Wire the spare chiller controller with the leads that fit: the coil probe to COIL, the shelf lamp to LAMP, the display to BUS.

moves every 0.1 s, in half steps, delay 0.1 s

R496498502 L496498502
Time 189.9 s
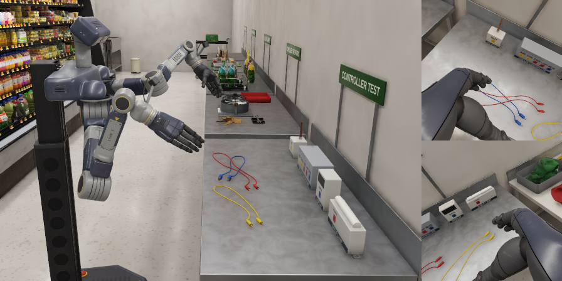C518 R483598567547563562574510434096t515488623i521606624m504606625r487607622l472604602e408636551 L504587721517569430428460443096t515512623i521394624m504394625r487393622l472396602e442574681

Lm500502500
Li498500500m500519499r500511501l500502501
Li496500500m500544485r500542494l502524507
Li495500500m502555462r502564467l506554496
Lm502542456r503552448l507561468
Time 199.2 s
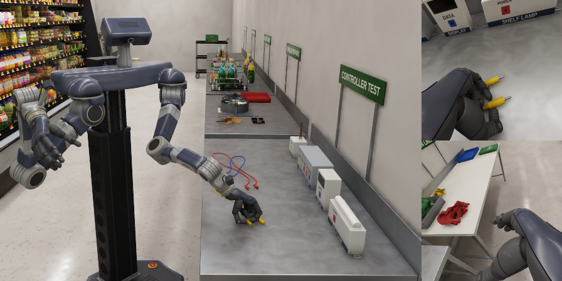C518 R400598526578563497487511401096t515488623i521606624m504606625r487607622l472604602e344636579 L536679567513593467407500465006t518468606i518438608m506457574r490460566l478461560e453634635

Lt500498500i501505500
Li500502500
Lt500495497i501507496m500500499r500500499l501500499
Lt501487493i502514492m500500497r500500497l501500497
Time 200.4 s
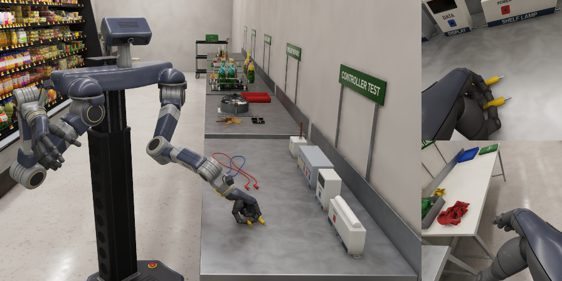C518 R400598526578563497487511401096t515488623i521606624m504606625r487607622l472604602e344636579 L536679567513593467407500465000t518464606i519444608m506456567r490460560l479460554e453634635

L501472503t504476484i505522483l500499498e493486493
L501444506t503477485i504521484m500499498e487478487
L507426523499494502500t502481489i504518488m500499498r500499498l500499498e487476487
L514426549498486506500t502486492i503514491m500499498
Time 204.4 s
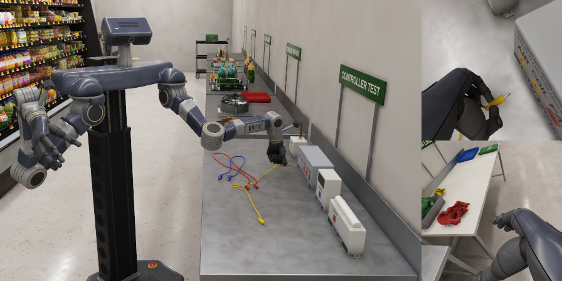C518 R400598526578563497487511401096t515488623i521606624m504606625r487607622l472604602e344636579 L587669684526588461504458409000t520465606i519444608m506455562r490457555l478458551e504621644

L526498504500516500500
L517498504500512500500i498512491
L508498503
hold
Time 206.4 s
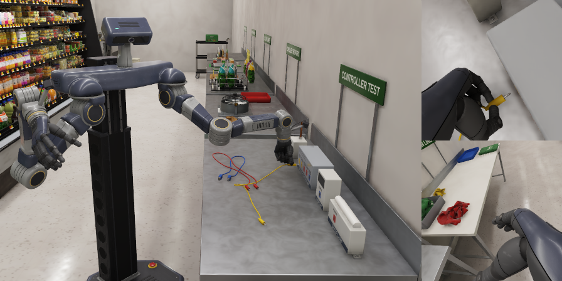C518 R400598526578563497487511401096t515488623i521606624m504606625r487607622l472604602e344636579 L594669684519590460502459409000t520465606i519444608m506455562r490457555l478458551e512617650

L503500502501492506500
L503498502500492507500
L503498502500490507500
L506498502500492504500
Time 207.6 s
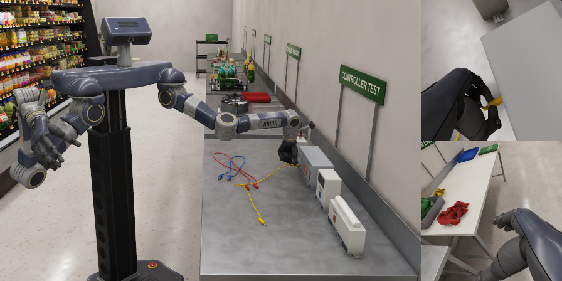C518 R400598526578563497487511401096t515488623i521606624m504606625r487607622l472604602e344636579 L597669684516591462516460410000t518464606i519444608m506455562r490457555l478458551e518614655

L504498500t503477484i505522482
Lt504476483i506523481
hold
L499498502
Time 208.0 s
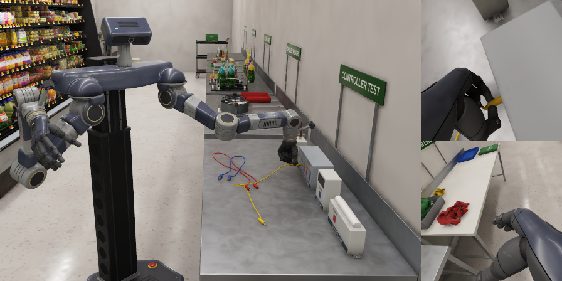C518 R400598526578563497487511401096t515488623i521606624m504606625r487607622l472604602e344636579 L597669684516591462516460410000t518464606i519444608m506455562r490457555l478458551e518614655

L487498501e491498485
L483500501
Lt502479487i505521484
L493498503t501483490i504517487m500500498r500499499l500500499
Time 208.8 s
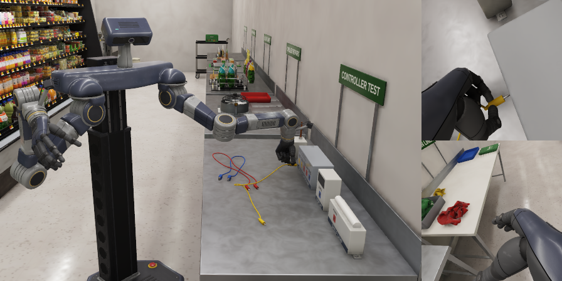C518 R400598526578563497487511401096t515488623i521606624m504606625r487607622l472604602e344636579 L595669684516591462515459410000t519465606i519444608m506454561r490456555l478458550e516614653

Lr500501501l501500501
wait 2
L499500502499504497500
L501500503500506493500
L501500503500508493500
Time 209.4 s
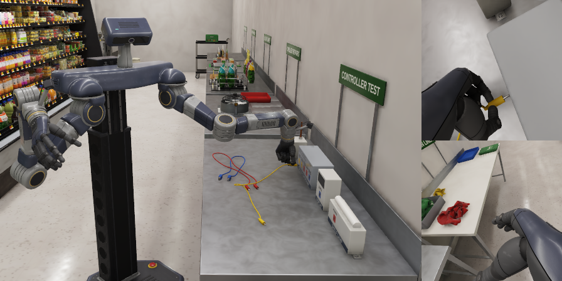C518 R400598526578563497487511401096t515488623i521606624m504606625r487607622l472604602e344636579 L595669684517591462514459410000t518465606i519444608m506454562r490457556l478458550e516614652

L499500502499508494500
L499500502500508493500
L499500502500508493500
L502498501499508494500
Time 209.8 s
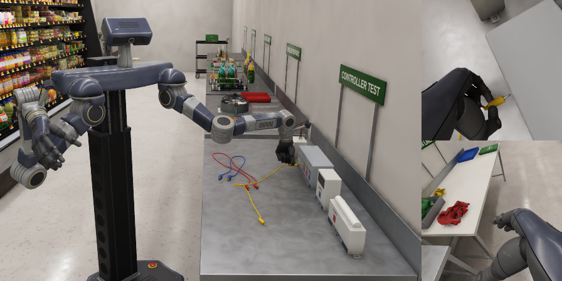C518 R400598526578563497487511401096t515488623i521606624m504606625r487607622l472604602e344636579 L595669684519590460506459409000t518465606i519444608m506454562r490457556l478458551e513616651

L503498502499506494500
L506500502
L511500502499502497500
L512498503
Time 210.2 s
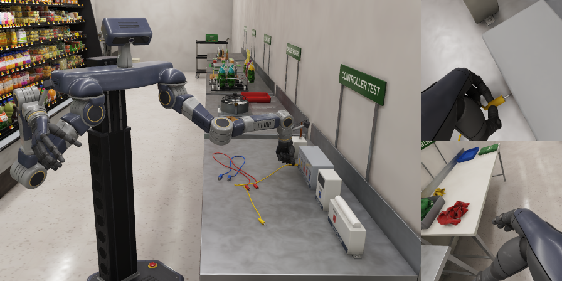C518 R400598526578563497487511401096t515488623i521606624m504606625r487607622l472604602e344636579 L596669684521589459501458409000t518465606i519444608m506454562r490457556l478458551e513617650

L510500504
hold
L502498501t500488495
Lt501486493i504515490m500500501
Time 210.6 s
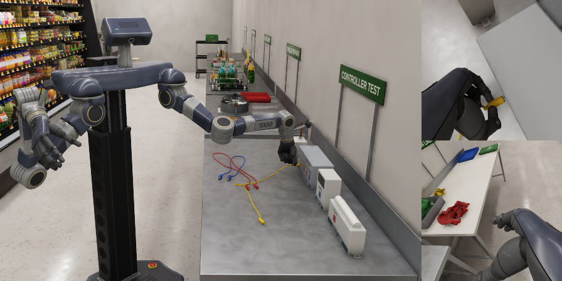C518 R400598526578563497487511401096t515488623i521606624m504606625r487607622l472604602e344636579 L598669684521589459500458409001t518465606i519444608m506454562r490457556l478458551e514616651

Lt501483491i504517487
Lt502480488i505520484
Lt502483491i504517487
Lt501488494i503514490m500500499r500499499
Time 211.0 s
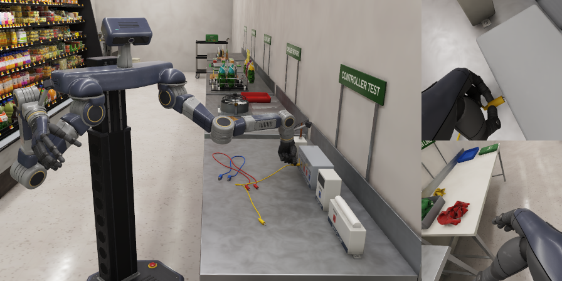C518 R400598526578563497487511401096t515488623i521606624m504606625r487607622l472604602e344636579 L598669684521589459500458409000t517465606i519444608m506455563r490457556l478458551e514616651

Lt501489495i503512492
hold
hold
L503500502m500500501r500501500
L507500500
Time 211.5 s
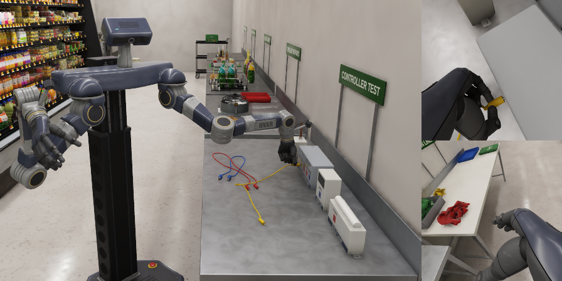C518 R400598526578563497487511401096t515488623i521606624m504606625r487607622l472604602e344636579 L598669684521589459500458409000t517465606i519444608m506455562r490456555l478458550e514616651

L512498500t501487493i503515489
L512498500t501484491i504517487
L515498498t502482490i504519486
L517498496t503479488i505521483
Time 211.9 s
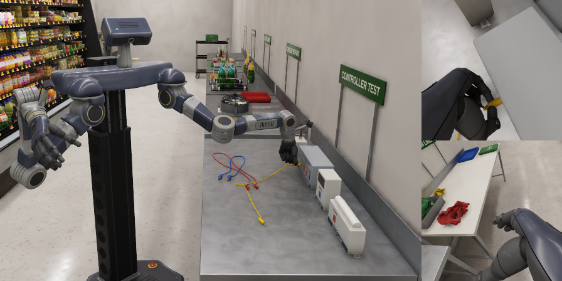C518 R400598526578563497487511401096t515488623i521606624m504606625r487607622l472604602e344636579 L600669684521589459500458409000t517464606i519444608m506455563r490457555l478458550e515616653

L517496496t504477486i505523481
L517496496t504477485i506524480
hold
L514498497
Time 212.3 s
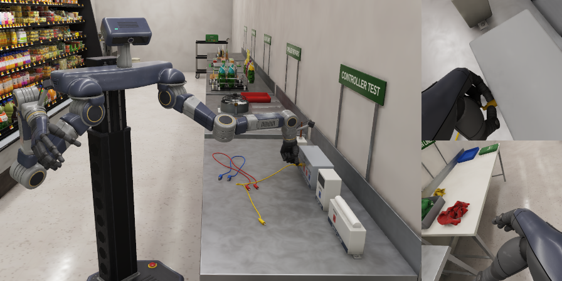C518 R400598526578563497487511401096t515488623i521606624m504606625r487607622l472604602e344636579 L601669684521589459501458409000t516464606i519444608m506455563r490457555l478458550e516615654

hold
Lt506476483i506523481
hold
L509498496
L506500499500500500500t504481488i504520486
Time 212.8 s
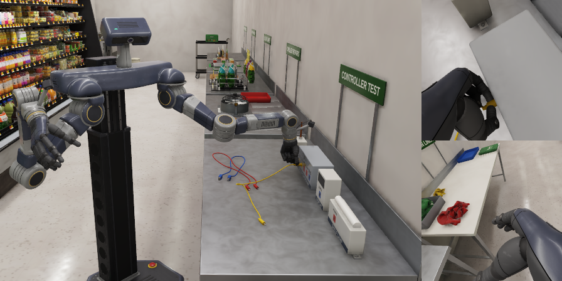C518 R399598526578563497487511401096t515488623i521606624m504606625r487607622l472604602e344636578 L601669684521589459501458409000t516463605i518443608m506455563r490457555l478458550e516615654

L503500499t502492496i502509496
L500500500t500501500i500499500
L500500500t499502500i499498500
L500502500t499504501i499497500
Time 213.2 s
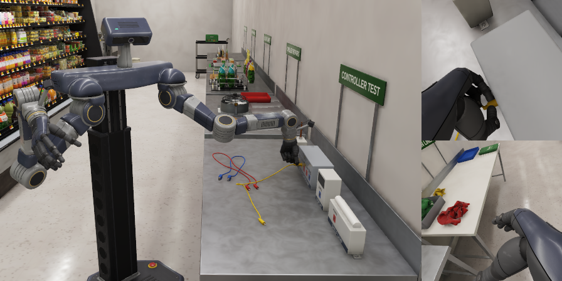C518 R400598526578563497487511401096t515488623i521606624m504606625r487607622l472604602e344636579 L601668684521589459501458409001t516464606i519442609m506455563r490457555l478458550e516615653

Lt500505501i500497499
Lt501507501i499493499m500501505r500501502l500501501
Lt501504500i499495499m500501506r500502506l501502505
Lt501501500m500500506r500501505l501503505
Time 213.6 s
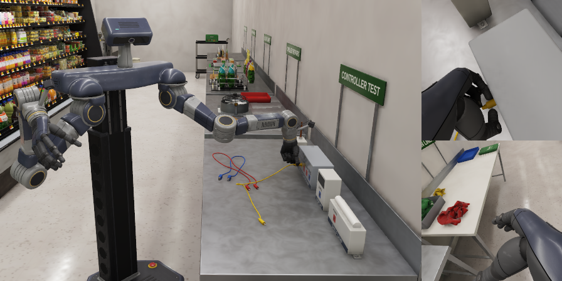C518 R400598526578563497487511401096t515488623i521606624m504606625r487607622l472604602e344636579 L601669684521589459501458409010t516471607i518436608m506455565r490458556l478458551e516615653

Lt501499500m500500506r500501507l501502506
Li500501500m500501505l500500503
Lm500501504r500501504l500500503
L498498503
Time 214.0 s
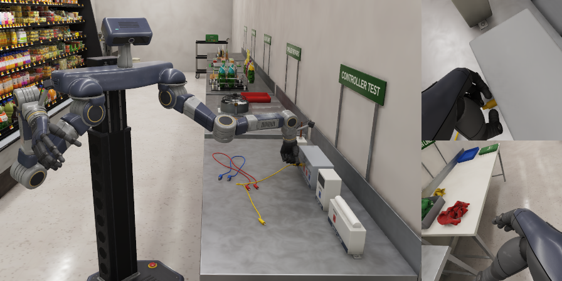C518 R400598526578563497487511401096t515488623i521606624m504606625r487607622l472604602e344636579 L601669684521589459501458409010t517471607i517435608m506456573r490459564l479460557e516616653

hold
Lr500500501l500500501
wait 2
L494476510
L486452515500502500500e500478488
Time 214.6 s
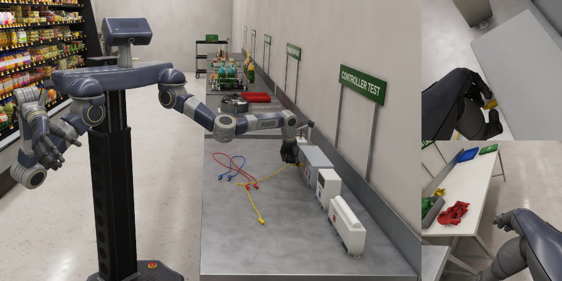C518 R400598526578563497487511401096t515488623i521606624m504606625r487607622l472604602e344636579 L601669684521589459501458409009t517470607i518435608m506457574r490460566l478461559e516616653

L471444493503508499500
L454450461506516499500
L443466430509524496500
L437482410510528495500e417520437
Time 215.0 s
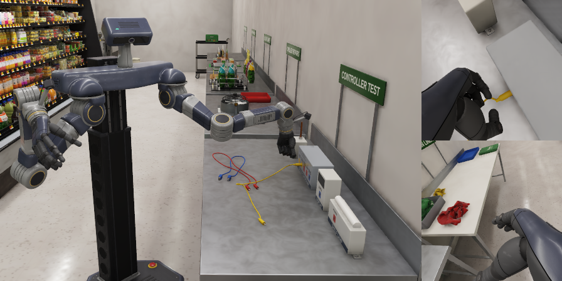C518 R400598527578563496487510401096t515488623i521606624m504606625r487607622l472604602e344636579 L595658682519589460495460409009t517470606i518435608m506457574r490460566l478461559e511613647

L435488401510528495500e408522444
L437492401510530495500e408524455
L441494399509530494500e411522465
L442498397509530494500e413524476
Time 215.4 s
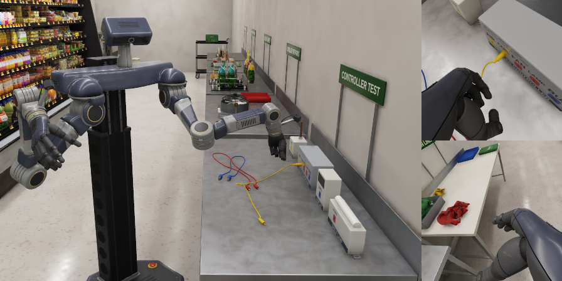C518 R400598526578563497487511401096t515488623i521606624m504606625r487607622l472604602e344636579 L580655660515592464473468409009t517470607i518435608m506457574r490460566l478461559e491618634

L446500395510532492500e418522483
L451502395508532491500e424518489
L453504394506532490500
L454506393506532490500
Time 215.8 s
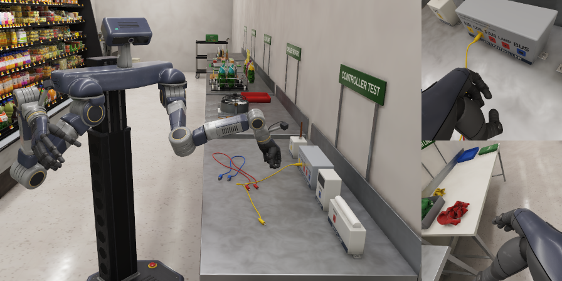C518 R400598526578563497487511401096t515488623i521606624m504606625r487607622l472604602e344636579 L568655636512594467450478417009t517470607i518435608m506457574r490460566l478461559e472623630

L456508391506532490500
L456508391505534489500e455510504
L457508392503534488500
L457508392503532488500
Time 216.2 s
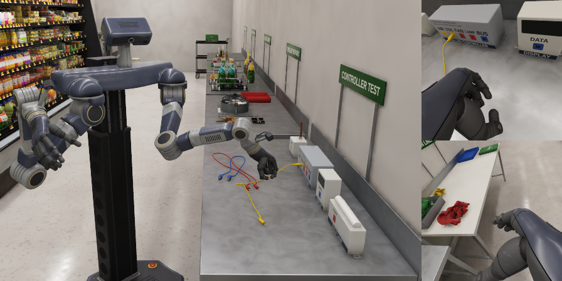C518 R400598526578563497487511401096t515488623i521606624m504606625r487607622l472604602e344636579 L558656611512594469428487431009t517470607i518435608m506457574r490460566l478461559e460627631

L457508392503532488500
L458510395500532488500e482502503
L466518407499528490500e490500501
L476524423501522491500e500502500
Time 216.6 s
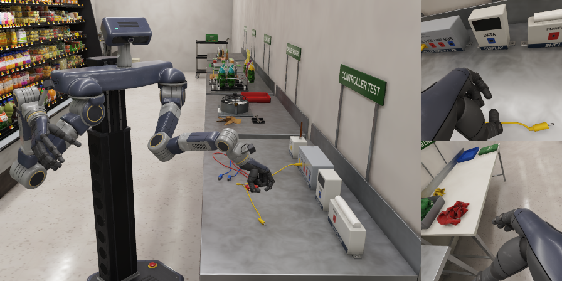C518 R400598526578563497487511401096t515488623i521606624m504606625r487607622l472604602e344636579 L549659586513594469413496451009t517470607i518435608m506457574r490460566l478461559e454629632

L488530452499512494500
L499528476498506499500
L503518492
hold
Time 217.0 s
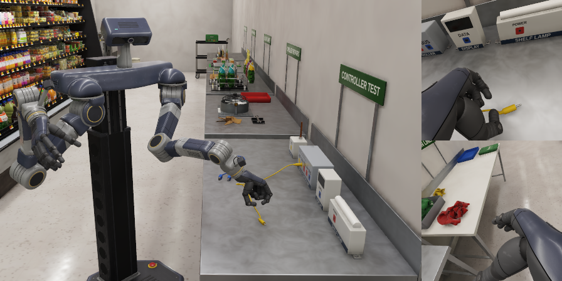C518 R400598526578563497487511401096t515488623i521606624m504606625r487607622l472604602e344636579 L545665574514594468408500461009t517470607i518435608m506457574r490460566l478461559e455630632

hold
L500498504
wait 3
L502498504
hold
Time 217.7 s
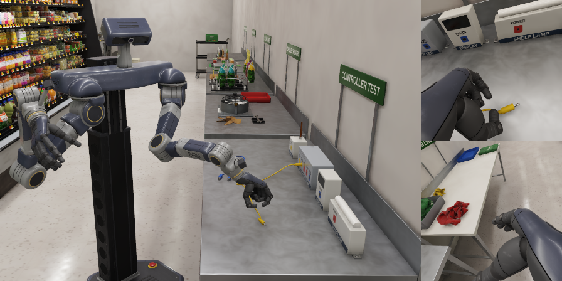C518 R400598526578563497487511401096t515488623i521606624m504606625r487607622l472604602e344636579 L546666573513594467408500461009t517470607i518435608m506457574r490460566l478461559e455630633

hold
hold
L501518498498500499500
L504538493498502499500
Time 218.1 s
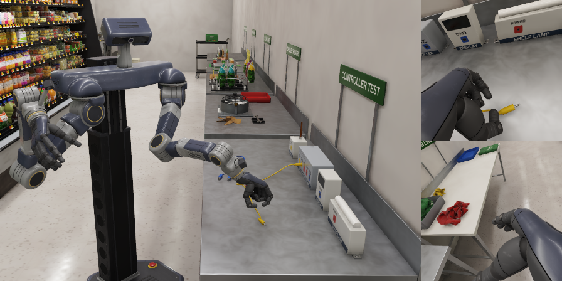C518 R400598526578563497487511401096t515488623i521606624m504606625r487607622l472604602e344636579 L546666573514593467408500461009t517470607i518435608m506457574r490460566l478461559e455630633

L507546493
L505544492
L503534492
L503524495
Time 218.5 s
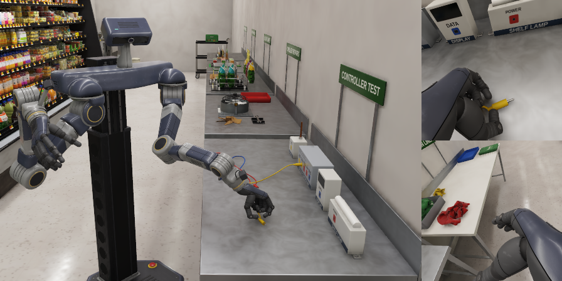C518 R400598526578563497487511401096t515488623i521606624m504606625r487607622l472604602e344636579 L547676571513593467407500462009t517470607i518435608m506457574r490460566l478461559e459632634

L501512498
hold
L501500503
Lt500495500i500505500
hold
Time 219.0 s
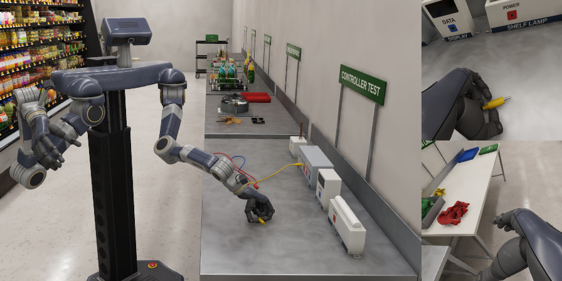C518 R400598526578563497487511401096t515488623i521606624m504606625r487607622l472604602e344636579 L547679570514593467407500462009t517470606i518436608m506457574r490460566l478461559e460633634

Li501505500
Li501505500
Li501505500
Lt500500499i500503499
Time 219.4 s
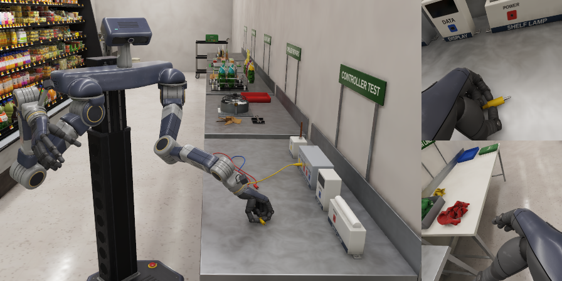C518 R400598526578563497487511401096t515488623i521606624m504606625r487607622l472604602e344636579 L547679570514593467407500462002t518466606i519441608m506456574r490460566l478461559e460633634

Lt501492495i501509494m500500498r500500498l501500498
Lt502485491i503514490m500500497r500500497
Lt501490494i502509494m500500497l501500497
Lt501492497i501507497m500500497r500500497
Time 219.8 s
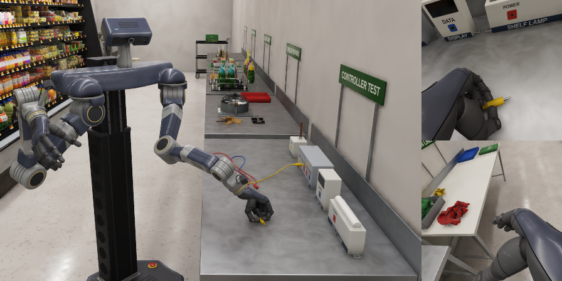C518 R400598526578563497487511401096t515488623i521606624m504606625r487607622l472604602e344636579 L547679570514593467407500462000t518465605i519444607m506456571r490460564l479461558e460633634

Lm500500497r500500497l501500498
Lm500500497r500500497l500500498
Lm500500497r500500497l500500498
hold
